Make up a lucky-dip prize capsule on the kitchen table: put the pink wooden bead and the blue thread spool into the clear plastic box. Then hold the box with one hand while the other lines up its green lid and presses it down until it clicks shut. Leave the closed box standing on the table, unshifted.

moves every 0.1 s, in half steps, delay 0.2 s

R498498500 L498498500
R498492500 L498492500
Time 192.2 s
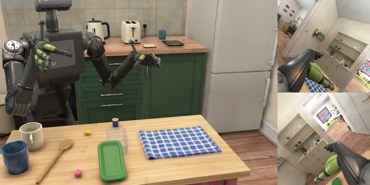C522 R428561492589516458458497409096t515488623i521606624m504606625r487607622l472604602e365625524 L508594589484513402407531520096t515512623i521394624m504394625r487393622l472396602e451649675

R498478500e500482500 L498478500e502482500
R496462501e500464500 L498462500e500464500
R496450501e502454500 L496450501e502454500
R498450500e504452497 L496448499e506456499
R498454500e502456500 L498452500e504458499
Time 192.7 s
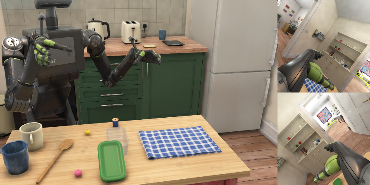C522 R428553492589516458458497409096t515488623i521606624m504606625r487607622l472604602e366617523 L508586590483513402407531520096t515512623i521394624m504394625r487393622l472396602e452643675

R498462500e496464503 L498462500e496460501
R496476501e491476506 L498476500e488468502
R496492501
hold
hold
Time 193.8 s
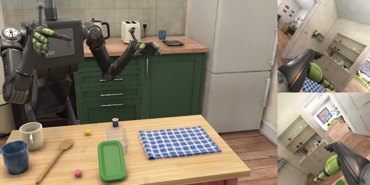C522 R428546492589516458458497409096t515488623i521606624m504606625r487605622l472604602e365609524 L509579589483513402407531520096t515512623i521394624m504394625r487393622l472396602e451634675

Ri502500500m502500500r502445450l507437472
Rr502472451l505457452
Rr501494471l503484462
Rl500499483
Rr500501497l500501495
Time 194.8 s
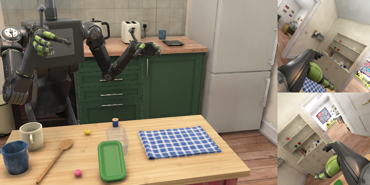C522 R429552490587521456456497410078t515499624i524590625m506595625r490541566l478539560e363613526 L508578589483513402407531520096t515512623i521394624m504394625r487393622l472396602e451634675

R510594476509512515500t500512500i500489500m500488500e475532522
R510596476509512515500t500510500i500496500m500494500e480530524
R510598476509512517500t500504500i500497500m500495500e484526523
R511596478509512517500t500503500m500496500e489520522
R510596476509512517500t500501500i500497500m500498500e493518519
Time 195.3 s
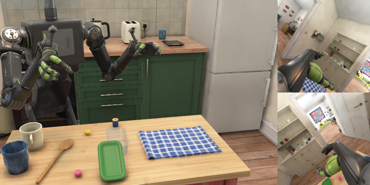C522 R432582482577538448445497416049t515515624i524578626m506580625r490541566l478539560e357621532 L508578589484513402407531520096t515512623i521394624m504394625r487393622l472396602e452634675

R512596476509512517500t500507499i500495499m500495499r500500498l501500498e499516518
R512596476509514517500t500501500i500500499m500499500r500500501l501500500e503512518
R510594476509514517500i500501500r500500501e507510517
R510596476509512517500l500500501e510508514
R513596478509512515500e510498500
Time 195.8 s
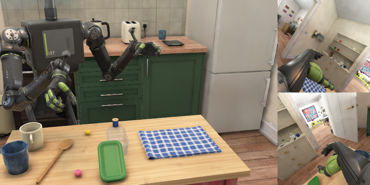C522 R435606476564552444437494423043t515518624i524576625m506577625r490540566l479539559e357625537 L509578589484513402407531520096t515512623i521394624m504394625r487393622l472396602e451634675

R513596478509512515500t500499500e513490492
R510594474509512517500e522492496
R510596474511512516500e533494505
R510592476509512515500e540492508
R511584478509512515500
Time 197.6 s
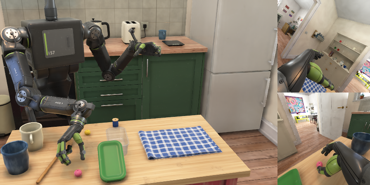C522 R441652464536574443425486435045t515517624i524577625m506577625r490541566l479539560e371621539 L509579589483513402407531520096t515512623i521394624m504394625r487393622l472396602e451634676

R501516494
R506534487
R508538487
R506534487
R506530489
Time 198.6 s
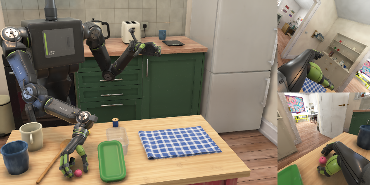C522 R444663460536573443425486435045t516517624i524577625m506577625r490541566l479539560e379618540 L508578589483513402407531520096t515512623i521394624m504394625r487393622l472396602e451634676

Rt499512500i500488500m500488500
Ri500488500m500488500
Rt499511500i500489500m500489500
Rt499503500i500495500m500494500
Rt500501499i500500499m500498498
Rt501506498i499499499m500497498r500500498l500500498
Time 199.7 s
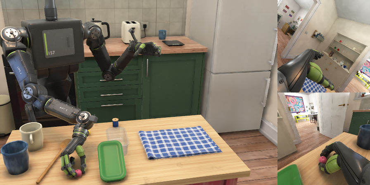C522 R444663460536574443425486435021t516528624i524564625m506566625r490540563l479539557e379618540 L509579589483513402407531520096t515512623i521394624m504394625r487393622l472396602e451634676

Rm500495499r500500497l500500498
R498494500
R496478503r500501497l500500498
R493458507500498500500
R494438513501492506500r500501498l500501498
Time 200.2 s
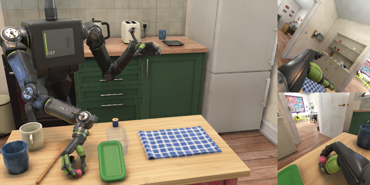C522 R444662460536574443425486435021t516528624i524563625m506565626r490541559l479540554e378618540 L509579589483513402407531520096t515512623i521394624m504394625r487393622l472396602e451634676

R497428519504486513500e473504482
R501436518505484517500
R503452516505484517500t501508498i499497499m499494497r500501499l500501499
R502468514502486514500t500507499m500494498
R501476508502490510500i499498500m500495498
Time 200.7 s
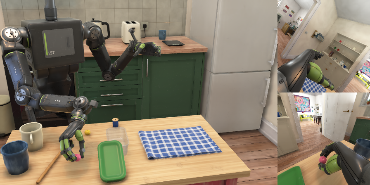C522 R443646465534579449436480426021t516528624i524563625m506565626r490542557l478541552e371619537 L508578589483513402407531520096t515512623i521394624m504394625r487393622l472396602e451634676

R499488504501494506500r499501499
R498494502
hold
hold
R506496509503494504500
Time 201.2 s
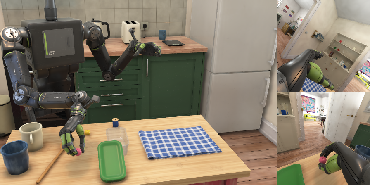C522 R444644466532581452441477423021t516528624i523563625m506565625r490543556l478541551e371619536 L509578589483513402407531520096t515512623i521394624m504394625r487393622l472396602e451634676

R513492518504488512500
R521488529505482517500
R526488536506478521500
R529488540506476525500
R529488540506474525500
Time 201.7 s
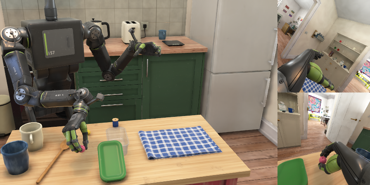C522 R448642472527587458454474415021t516528624i523563625m506565625r489543556l478541551e372618536 L509578589483513402407531520096t515512623i521394624m504394625r487393622l472396602e451634676

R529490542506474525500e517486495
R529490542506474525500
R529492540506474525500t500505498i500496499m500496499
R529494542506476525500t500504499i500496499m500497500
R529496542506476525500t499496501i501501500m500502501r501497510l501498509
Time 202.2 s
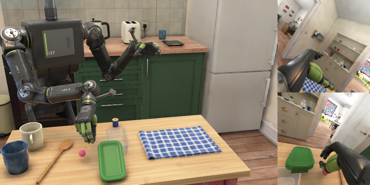C522 R456640484514594468483471406010t516535623i523561625m506560624r489543556l478541551e377615536 L509579589483513402407531520096t515512623i521394624m504394625r487393622l472396602e451634675

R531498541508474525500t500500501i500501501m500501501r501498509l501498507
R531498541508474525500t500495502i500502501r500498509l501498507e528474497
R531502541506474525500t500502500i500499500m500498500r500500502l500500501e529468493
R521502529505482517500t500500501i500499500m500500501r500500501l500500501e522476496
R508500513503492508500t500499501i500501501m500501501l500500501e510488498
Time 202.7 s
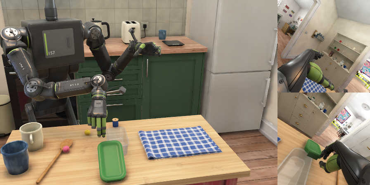C522 R464641495497597475512476404011t515534624i523560625m506560625r490540566l479539559e385609536 L509579589484513402407531520096t515512623i521394624m504394625r487393622l472396602e451634675

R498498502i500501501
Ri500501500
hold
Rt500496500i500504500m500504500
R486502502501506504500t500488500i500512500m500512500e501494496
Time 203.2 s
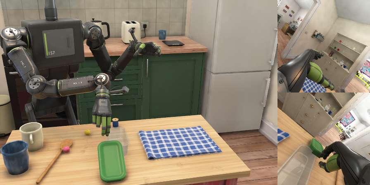C522 R466641497494597476516478404013t515533625i523561625m506561625r490540566l479539560e386608536 L508578589483513402407531520096t515512623i521394624m504394625r487393622l472396602e451634675

R472506503501514508500i500511500e502486489
R458508501504522512500e502482488
R447512501504528513500e504480485
R441514500505532515500e504482489
R439514500505534517500e506490497
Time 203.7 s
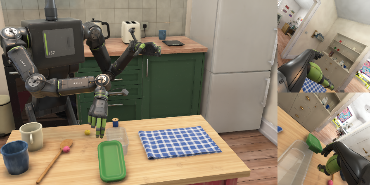C522 R457643498483596480503480402036t515521625i523572625m506572626r490540566l479539560e386604533 L509578589483513402407531520096t515512623i521394624m504394625r487393622l472396602e451634675

R439512502507534517500e506492499
R439516502507534515500e504496499
R445514501505530515500e504480489
R452512502504524513500e507450470
R453510500504524513500e509438468
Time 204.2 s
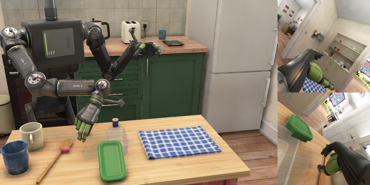C522 R441648498465593493476484404036t515521625i523572625m506573626r490540566l479539560e387602531 L509579589483513402407531520096t515512623i521394624m504394625r487393622l472396602e451634675

R449510498504526513500e510444476
R449512500506526513500e510462486
R459508499506522509500e509478494
R472504501503516508500e508486501
R484500503e506492501
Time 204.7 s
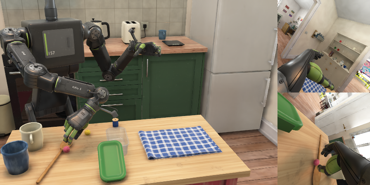C522 R429651498454589505457483412036t515521625i523572625m506573626r490540566l479539560e388590526 L509578589483513402407531520096t515512623i521394624m504394625r487393622l472396602e451634675

hold
R498498500500500500500
hold
hold
R492518501
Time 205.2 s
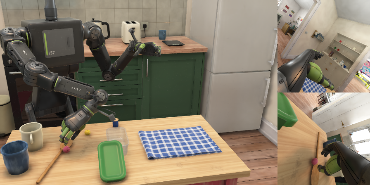C522 R427651498453588507454482413036t515521625i523572625m506573626r490540566l479539560e389589526 L509579589483513402407531520096t515512623i521394624m504394625r487393622l472396602e451634676

R486534500
R484540501
R486536500
R490532502
R492528501
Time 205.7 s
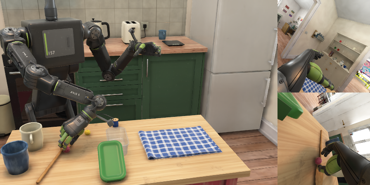C522 R425659498452588507454482413036t515521625i523572625m506573626r490540566l479539560e388593527 L508579589483513402407531520096t515512623i521394624m504394625r487393622l472396602e451634676

R494516501
hold
Rt501511500i500488500m500488500
Rt502505499i500498499m500498499
Rt502510498i500496499m500496498r500500498l500500498
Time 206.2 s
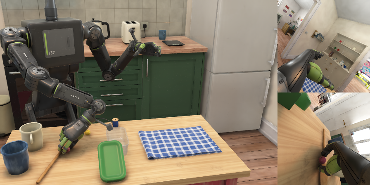C522 R424663498453588507454482413033t513523624i524571626m506571626r490540566l479539560e388595528 L509579590484513402407531520096t515512623i521394624m504394625r487393622l472396602e451634676

R494502501t503514496i499495498m500494497r500500497l501500497
Rt503514497
Rr500500497l501501497
Rr500500497
Rl500500498
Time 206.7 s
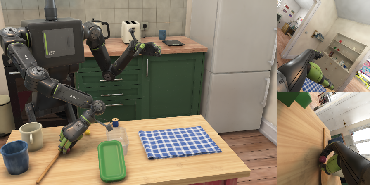C522 R424663498453588507454482413020t514530623i523566625m507566625r490540563l479539557e388595528 L509578589483513402407531520096t515512623i521394624m504394625r487393622l472396602e451634675

Rr500500497l500500498
R498488500l500500498
R500470500
R508448499502496500500t501509498i500495499m499496499r499501498l500501498
R514432502502486498500t500507498i500496499e493458473
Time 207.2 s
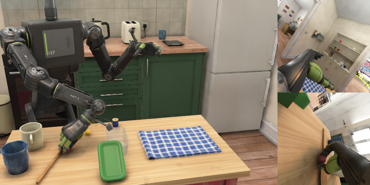C522 R424661498453588507454482413021t515530624i523566625m507566625r491540559l479540553e387594527 L509579589483513402407531520096t515512623i521394624m504394625r487393622l472396602e451634675

R517430503501478496500m500497499
R517444503503474495500r500501499l500501499
R515460504504478497500
R511472502502484500500
R507484503502490500500r500501499
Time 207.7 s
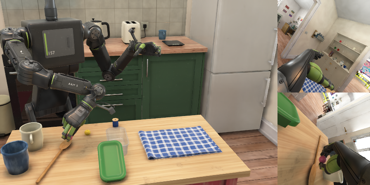C522 R429646499454589500470485406021t514530624i524566625m507566625r490541557l478541552e384584520 L508578589483513402407531520096t515512623i521394624m504394625r487393622l472396602e451634676

R500492502
hold
hold
hold
R515498504502490498500
R534498509501482496500
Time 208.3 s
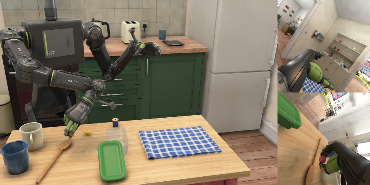C522 R430644499454589499475486404021t514530624i524566625m507566625r490542556l478542551e384583520 L509578589483513402407531520096t515512623i521394624m504394625r487393622l472396602e451634676

R553498516501474496500
R566498520503468495500
R572498521505466495500t499507498r500501499
R572498521503464495500
R572498521503464493500e527508526
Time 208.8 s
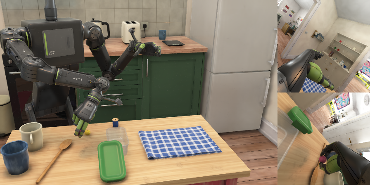C522 R443644502458590492496489401021t514530624i524566625m507566625r490542556l478542551e391582525 L509578589484513402407531520096t515512623i521394624m504394625r487393622l472396602e451634676

R574496520503464493500t501509498m500495499e523518529
R572498521505464493500t501511497i499495499
R572500521505464493500m499494498e523510529
R570504517503464493500e521516531
R559518517503468493500
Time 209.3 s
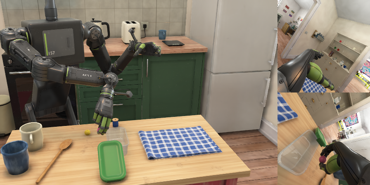C522 R464644507466592482528492404021t513530623i524566625m507566625r490543556l478542551e398585532 L509578589483513402407531520096t515512623i521394624m504394625r487393622l472396602e451634675

R536540508501480496500
R511560502502490498500
R498560498
R493550497t501509498i500496499m500496498
R494538499t501507499i500497500m500496499
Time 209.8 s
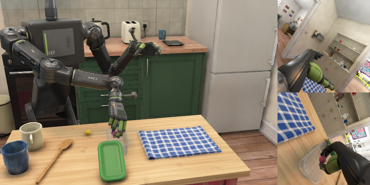C522 R475655509472594478547494412020t513530623i524566625m506566625r490543556l478542551e401591540 L509579589483513402407531520096t515512623i521394624m504394625r487393622l472396602e451634675

R494528499
R496514501
hold
hold
hold
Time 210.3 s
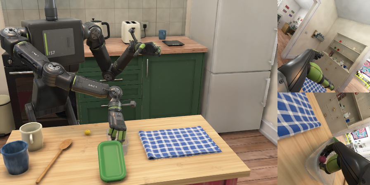C522 R475662509473594478547493412021t513530624i524566626m506566625r490543556l478542551e402594543 L508578589483513402407531520096t515512623i521394624m504394625r487393622l472396602e451634675

Lr500502500
Li501500500m501500500r500520501l501508504
Li502500500m502500500r501552487l503537506
Lr502563458l507561486
Li502500500r502544447l507556457
Lr502516459l505528452
Lr501502485l501504470
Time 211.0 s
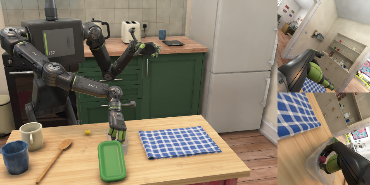C522 R475662509473594478547493412021t513530624i524566626m506566625r490543556l478542551e402594543 L509578589483513402407531520096t515512623i523395624m506394625r489454596l475447601e451634675

Ll500499493
Rt500506498m500498499 Lr500500498l500500498
Rt500502500i500499500m500499500 Lr500500498
Rt500499500i500501500m500501500 Lr500500498
Rt500497500i500504500m500503500 Lr500500498
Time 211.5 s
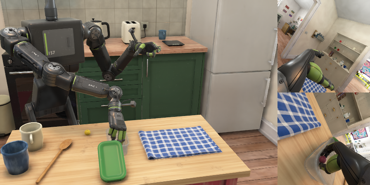C522 R475662509473594478547493412021t513530624i524566626m506566625r490543556l478542551e402594543 L509578589483513402407531520096t515512623i524395624m506394625r490460569l479461561e451634675

Rt500495500i500506500m500505500
Rt501493500i500507500m500506500r500498504l500499501
Rt502495500m500503500l501498505 Lr500499499
Ri500504500r500498507l500499504
R496494501r500499505l500499503
